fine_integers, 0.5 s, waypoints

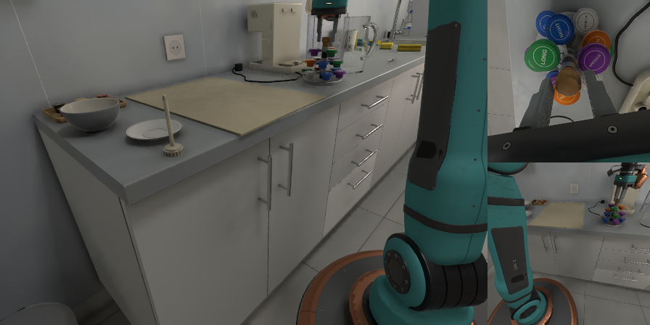R 533 -510 1000, 0 0 -100, 96 27 0, 38. Camera 109 511 1085, 55 -69 -47, -79 -61 -3
53263,-50964,100039,-19001,-24987,51,3808

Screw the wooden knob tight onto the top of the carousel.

53228,-50941,100029,217,-31399,9,3808
